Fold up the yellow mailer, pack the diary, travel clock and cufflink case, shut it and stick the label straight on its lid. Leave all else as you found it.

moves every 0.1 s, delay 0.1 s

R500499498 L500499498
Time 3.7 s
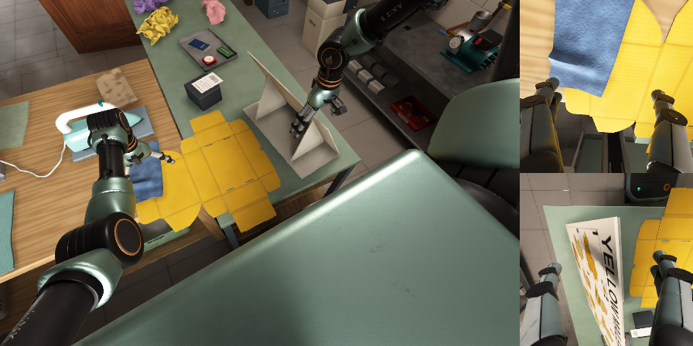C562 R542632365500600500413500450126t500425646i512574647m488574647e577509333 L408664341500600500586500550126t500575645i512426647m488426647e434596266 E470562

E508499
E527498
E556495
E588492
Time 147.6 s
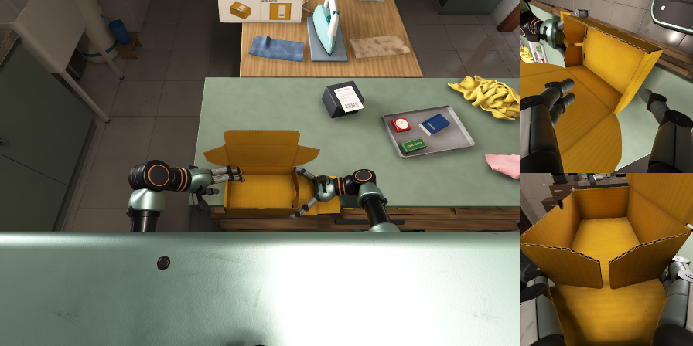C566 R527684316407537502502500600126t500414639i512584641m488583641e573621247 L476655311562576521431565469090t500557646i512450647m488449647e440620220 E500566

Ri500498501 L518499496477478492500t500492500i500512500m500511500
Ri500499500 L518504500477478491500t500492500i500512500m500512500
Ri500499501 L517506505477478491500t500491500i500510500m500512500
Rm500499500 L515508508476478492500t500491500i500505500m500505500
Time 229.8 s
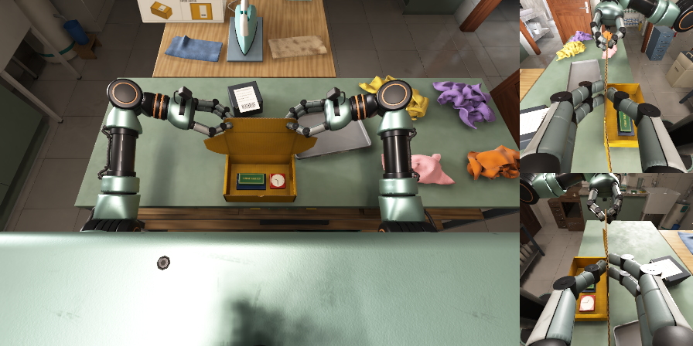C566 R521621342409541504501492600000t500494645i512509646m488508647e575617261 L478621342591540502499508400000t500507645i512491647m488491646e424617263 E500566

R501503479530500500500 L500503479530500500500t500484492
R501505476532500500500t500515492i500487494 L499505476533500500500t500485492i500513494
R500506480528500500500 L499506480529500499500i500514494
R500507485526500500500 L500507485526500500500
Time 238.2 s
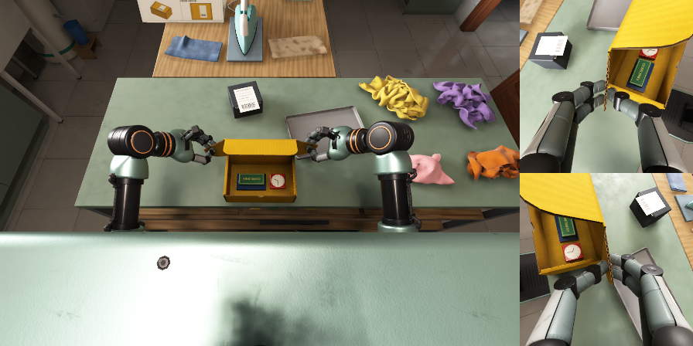C566 R537643335449577539532475591000t500496644i512509646m488512646e572621236 L464643334551576540542518411000t500508645i512493646m488493647e429621235 E500566

R494503485489525513500 L507503487491479487500
R491504486489525516500 L508503488492479485500
R489505487490525518500m500488495 L509504489493479483500i500510496
R487505487492525521500 L511504489494478481500
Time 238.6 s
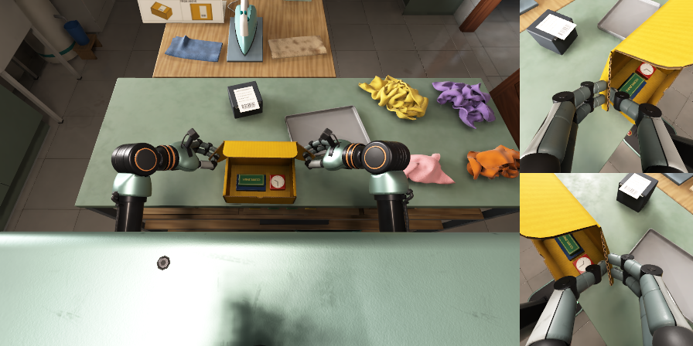C566 R534644330449572547567500574000t500496644i512509646m488512645e568621225 L467645330553570547570495429000t500508645i512493646m488493646e431621224 E500566

R486506489494524522500 L512504490496478480500
R485506491497524523500i500490496m500490497 L513504492498478479500
R485505493500523523500 L513504494500479480500
R485506494502521522500 L512505495503482481500
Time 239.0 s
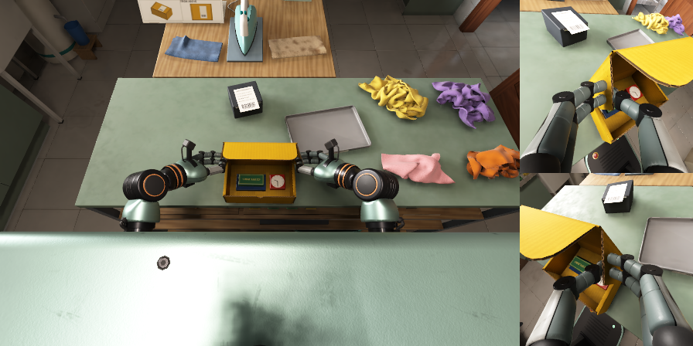C566 R528645326447557563584528545000t500494645i512509646m488511645e559617210 L472646327554557563584470455000t500510646i512493646m488493646e440617211 E500566

R489509492509513515500 L509508492510489487500t500482491i500508497m500512496
R494513488515505506500m500492497 L505512488515496494500
R497516488517500502500 L503514487517500497500
R498516489516498501500 L502514489517502499500
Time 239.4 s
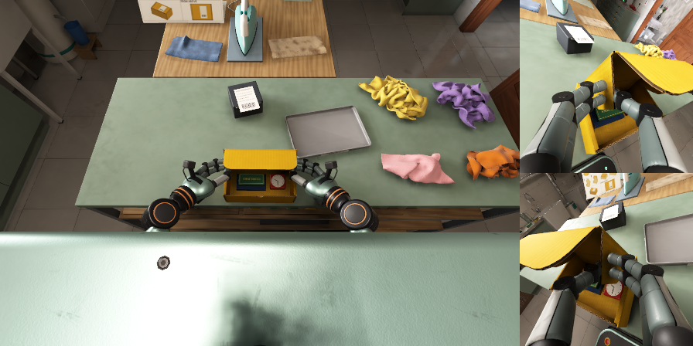C566 R526649322450537578586531540001t500492646i512510646m488511645e553611199 L474650322551537577585469458002t500511647i512492646m488492647e445612200 E500566

R499516490516497500500 L501515491516503500500
R499517492516498499500 L501515492516503499500
R499517493515498499500 L501516493516502500500
R499518493516497499500 L501517493517502500500
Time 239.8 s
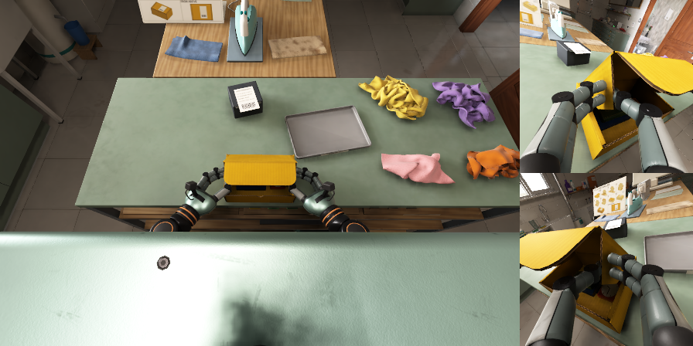C566 R526655318449519584586520547001t500493646i512510646m488512645e555610197 L473656318552519583585481452002t500511647i512492646m488492647e444611198 E500566

R499519494517497499500 L501518494518503500500
R500514497513499499500t500517491 L500513497513502501500
R499506500
R499502501 Lt500481490m500513495
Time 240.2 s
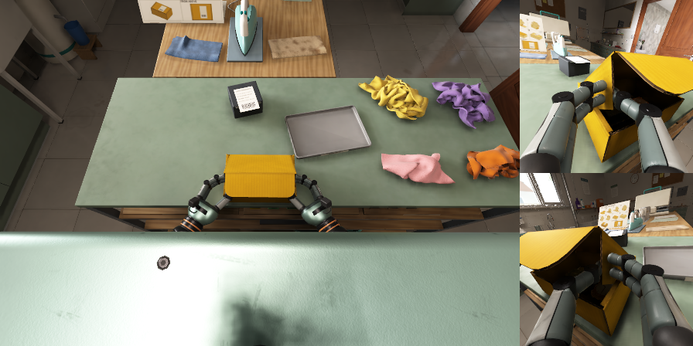C566 R527660316449505586586510550001t500493646i512510646m488512645e556612200 L473661316552505585585491449001t500510646i512493646m488492647e442613201 E500566

L501500500501502499500
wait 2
Rt500515492i500491497m500492498 Lt500482490i500508497
Rt500507497i500496499m500496499 Lt500484491i500505498m500510496
Rt500499500i500501500m500501500 Lt500486493i500504499m500509497
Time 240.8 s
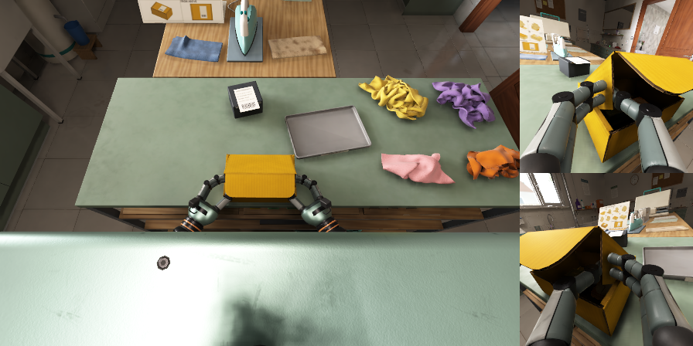C566 R527660316449505586586510550001t500493646i512510646m488512645e556612200 L473661316552504585585491449001t500510646i512493646m488491647e442613201 E500566

Rt500498500i500502500m500502500 Lt500488494i500502500m500508498
R499501501501499500500t500497500i500503500m500503500 Lt500489494m500507498
Rt500496499i500504500m500504500 Lt500490495i500502500
Rt500492500i500506501m500507501 Lt500491495i500501500m500506498
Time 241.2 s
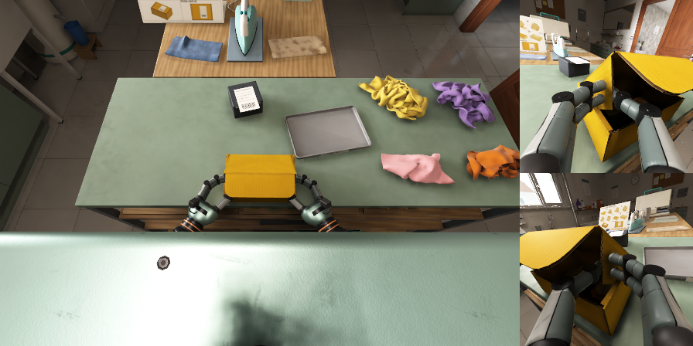C566 R526661316448504586585509551006t500490646i512512646m488514645e557613201 L473661316552504585585491448002t500510646i512492647m488491647e442613201 E500566

Ri500506501m500508502
Rt500495500i500506501m500507502 Lm500506499
R502499497t500491500i500512501m500510501 Lt500491496
R504499492i500508500m500505500 Lt500492496m500505499
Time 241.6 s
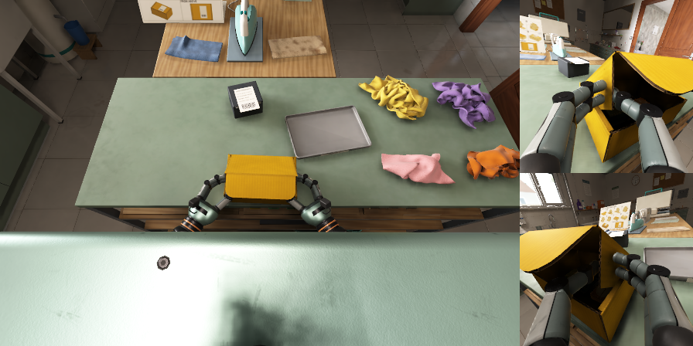C566 R526661316448504585585509551021t500483646i512519647m488522647e557613200 L473661316553504585585491448002t500510646i512492647m488491647e442613201 E500566

R506499488i500503500m500501500
R506499487m500497500
R507499487t500490500i500507500m500506500
R507499488t500483500i500516500m500515500
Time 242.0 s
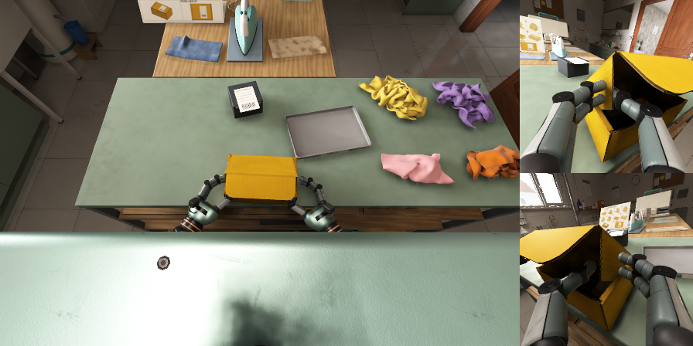C566 R529660311448504585585509551032t500476646i512524647m488525647e560610196 L473661316553504585585491448002t500510646i512492647m488491647e442613202 E500566

R505496488499497497500t500477500i500523500m500523500
R502492488497492493500
R499486486495487489500t500489499
R498482483495483486500
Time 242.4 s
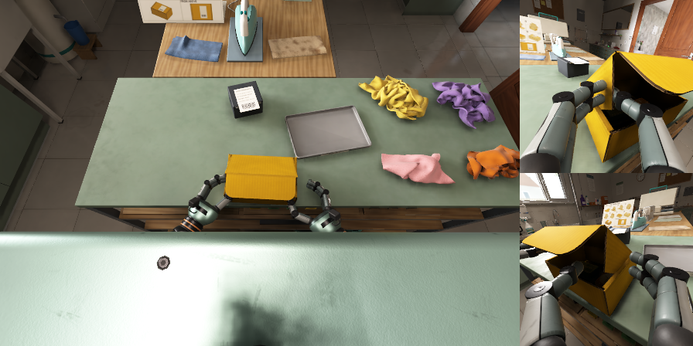C566 R530658305442511581581505558075t500454646i512545647m488545647e566607192 L473661316553504585585491448002t500511646i512492647m488491647e442613202 E500566

R496478483495480485500
R493475485495478485500
R489473492495476485500
R486472500495475485500
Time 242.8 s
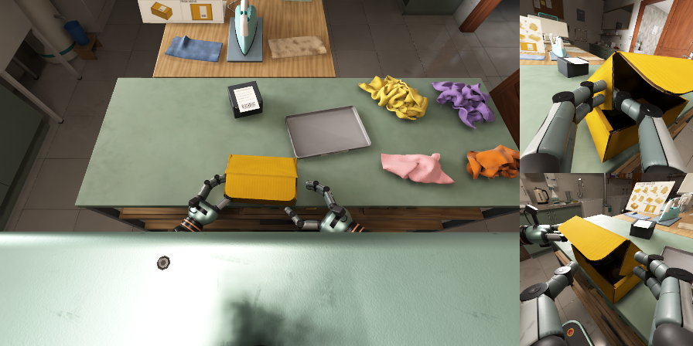C566 R527649298425532558559494580080t500451645i512548647m488548647e581603191 L473661316553504585585491448002t500510646i512492647m488491647e442613202 E500566

R485476511495475486500 L500500501
R485481519495475487500
R484489524495475489500
R482496527496474490500
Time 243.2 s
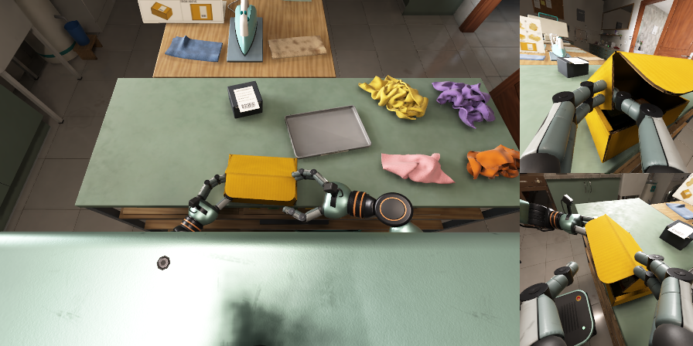C566 R521640302418551525524491597080t500451645i512548647m488548647e577616213 L473661316553504585585491448001t500510646i512492647m488491647e442613202 E500566

R483503524497480493500
R487509518
R492512511499498499500
R495511506
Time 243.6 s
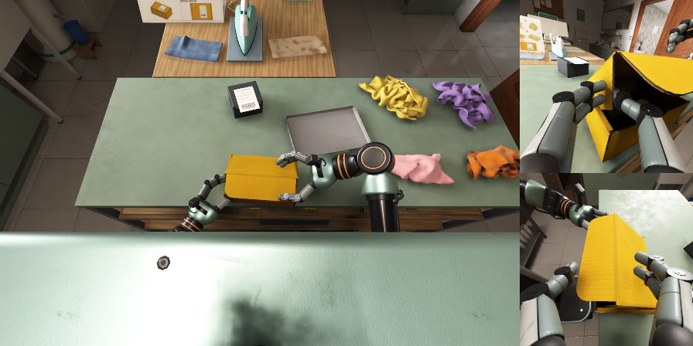C566 R515642311419559504501494600080t500451645i512548647m488548647e563622230 L473661316553504585585491448001t500510646i512492647m488492647e442613201 E500566

R497510504498500500500
R499512504493500500500
R500509503493500500500
R500504501
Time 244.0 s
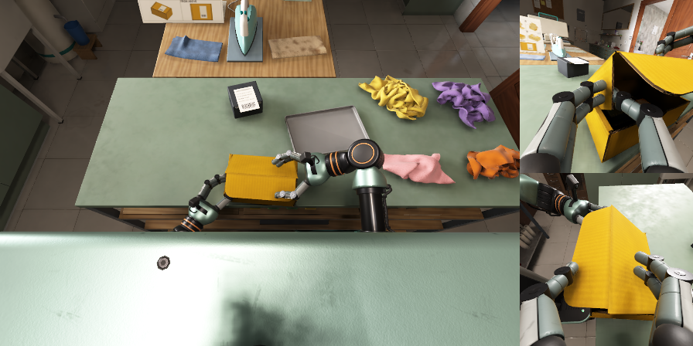C566 R513647313419559500500501600080t500450645i512548647m488548647e561622235 L473661316553504585585491448002t500510646i512492647m488491647e442613201 E500566

hold
Rt500501500 L500499499
hold
hold
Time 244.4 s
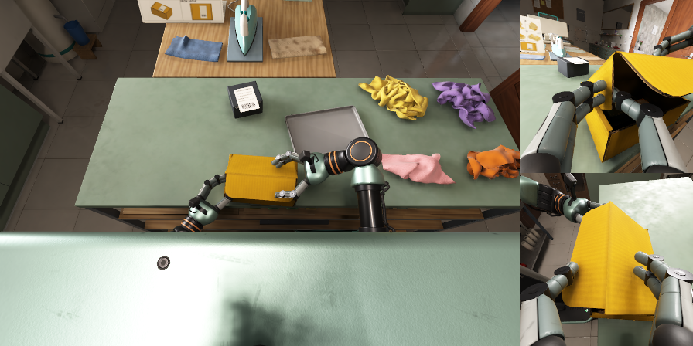C566 R513648313419559499501502600080t500451645i512548647m488548647e561622235 L473661316553504585585491448002t500510646i512492647m488491647e442613201 E500566

hold
R499500500 L500498499
hold
Rt500500501
hold
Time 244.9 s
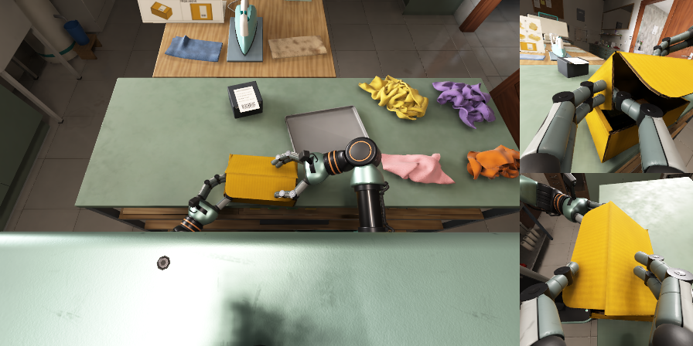C566 R513648313419559499500502600080t500451646i512548647m488548647e561622235 L473661316553504585585491448002t500510646i512492647m488491647e442613201 E500566

hold
Rt500501500 Lt500494498m500503500
Lt500498499m500501500
Lt500501500i500499500m500499500
Lt500502500i500497500m500498500
Lt500503500i500496500m500496500
Lt500504500i500494500m500495500
Lt500505500i500494500m500493500
Lm500496500
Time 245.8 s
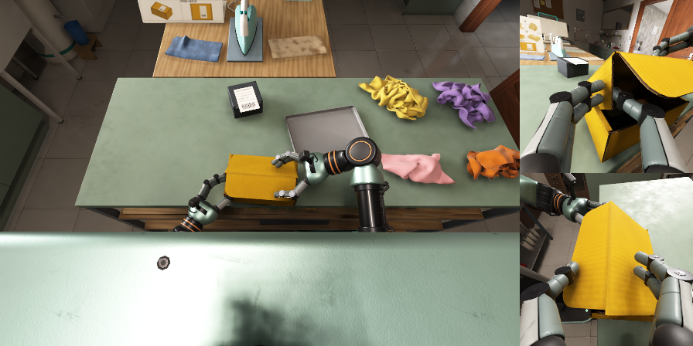C566 R513648314419559499500502600079t500451646i512548647m488548647e561622235 L473661316553504585584491447010t500515646i512488647m488487647e442613201 E500566

Lt500502499
Rt500500499 Lt500500499
L500499498
L499499492
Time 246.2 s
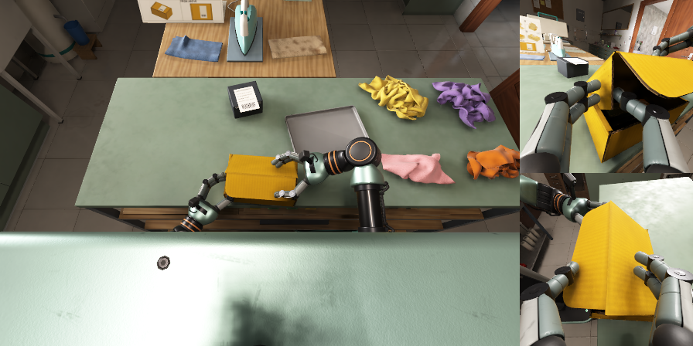C566 R513648313419559499501502600080t500451645i512548647m488548647e561622235 L473661316553504585584491447016t500517645i512484647m488484647e442613201 E500566

L499499484
L497498476
L493497476498501499500
L484493494492506496500
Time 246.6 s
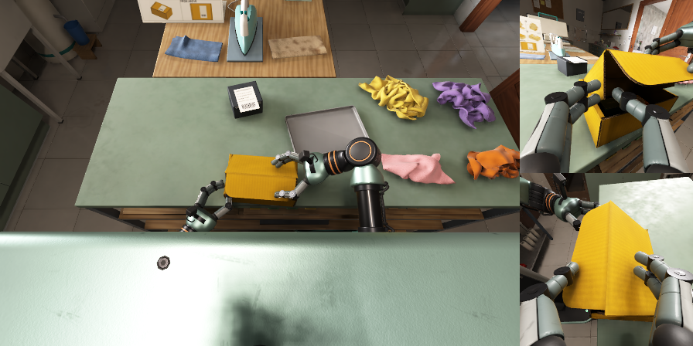C566 R513648314419559499501502600080t500451645i512548647m488548647e561622235 L471660307554505584584489447016t500517645i512484647m488484647e440609195 E500566

Rt500500501 L477490514485510493500
L478490528482511492500
L484492532481510493500
L490493534480510494500
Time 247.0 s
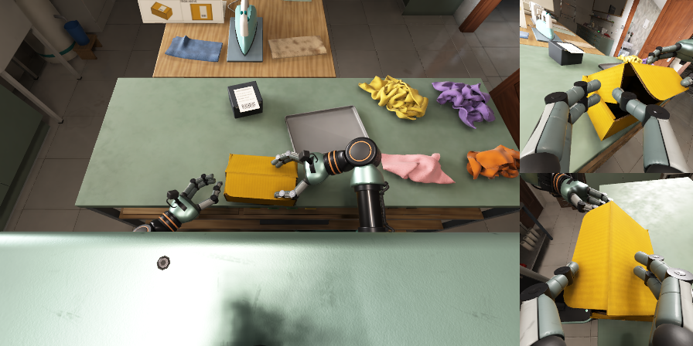C566 R513648313419559499501502600080t500450646i512548647m488548647e561622235 L464656317568518571573467440016t500517645i512484647m488484647e422612203 E500566

L499495536478509494500
L506498537477509494500
L513500540474509495500
L521503543470509496500
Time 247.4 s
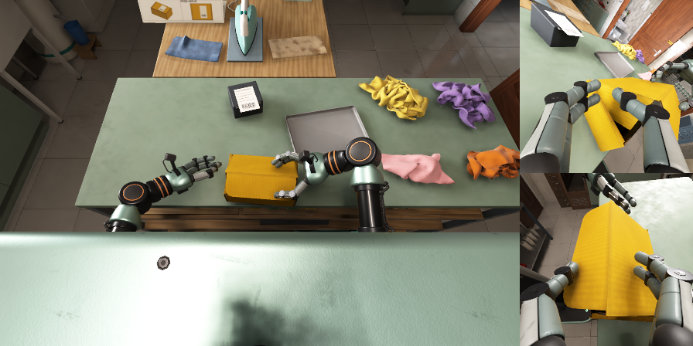C566 R513648314419559499501502600080t500451646i512548647m488548647e561622235 L466656333579534551560441446016t500517645i512484647m488484647e419618226 E500566

L527506543468509498500
L532508541467508499500
L536510533468507501500
R501499499500500500500 L538511524470507503500
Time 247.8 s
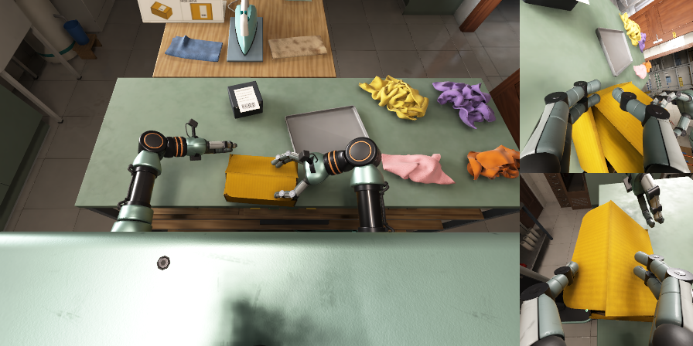C566 R513648313419559499501502600081t500450646i512548647m488548647e561622234 L479661350584549521553420474016t500517645i512484647m488484647e432619258 E500566

Rt500501499 L538512516472506505500
L536514507474505506500
L535515499476504506500
Rt500501500 L529513494480503507500
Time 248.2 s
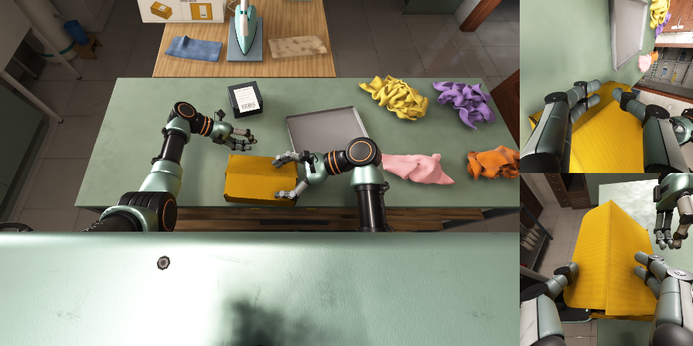C566 R513648313419559499501502600080t500451645i512548647m488548647e561622234 L495667353581558492558419503016t500517645i512484647m488484647e445609282 E500566

L519509492486502506500
L509504495493501503500
hold
L499499499
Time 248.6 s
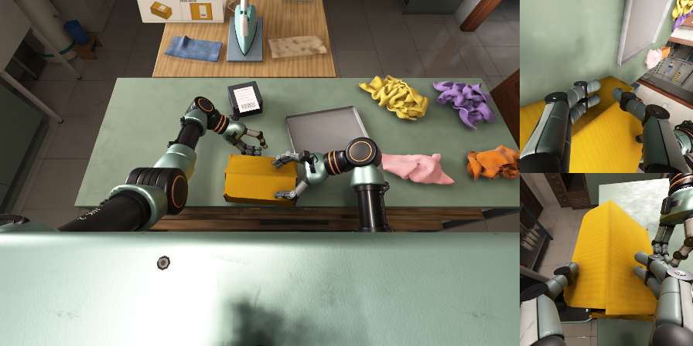C566 R513648313419559499501502600080t500451645i512548647m488548647e561622234 L500670351578560482562423512016t500517645i512484647m488484647e448605288 E500566

hold
L500499499500500500500
R500499499 L500499498
R501494499501503500500 L500499495
R502489499502506500500 L499499490
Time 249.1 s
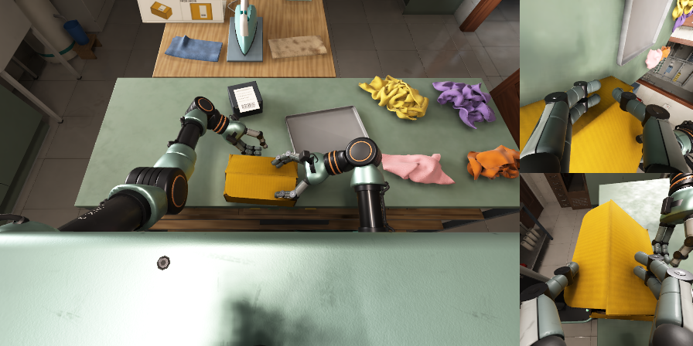C566 R513648313419559500501502600080t500451645i512548647m488548647e561622233 L500670351578560482562423512016t500517645i512484647m488484647e448606287 E500566

R502490499503504500500t500500501 L499498491
R501494500503501500500 L499499494
R500502502506500500500
R500511502510500499500 Lm500500499
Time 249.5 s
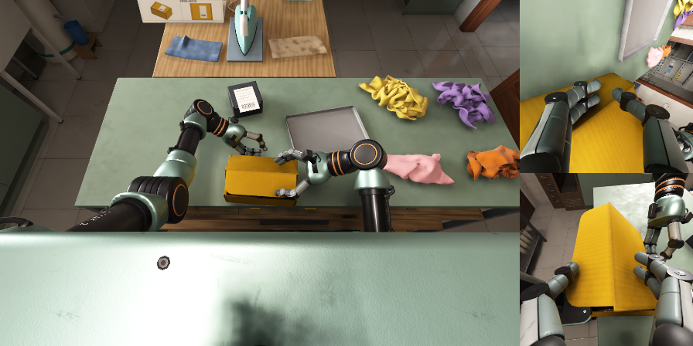C566 R514645314419559506506498600080t500451646i512548647m488548647e562622231 L500670349578560482562423512016t500517645i512484647m488484647e448608284 E500566

R500515502510501499500t500501500
R500516504508501500500
R500516506504500500500t500500499
R501516508
